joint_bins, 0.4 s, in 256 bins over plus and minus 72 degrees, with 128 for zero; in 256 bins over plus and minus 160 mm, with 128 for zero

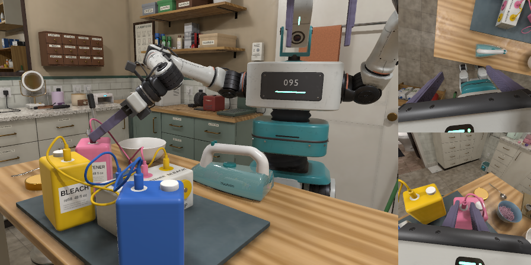R joints 119 49 -124 95 58 -93 -72, 573 -476 1048, 34 -71 -62, -90 -43 0, 32. L joints 144 15 -96 68 138 -115 62, 366 72 1297, 0 0 -100, 0 -100 0, 128. Torso joints 344. Base. Camera 1211 70 1224, -91 -35 -21, -36 93 1

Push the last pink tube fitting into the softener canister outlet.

131 126 131 133 131 121 130 63 128 128 128 128 128 128 128 255 128 128 128 128
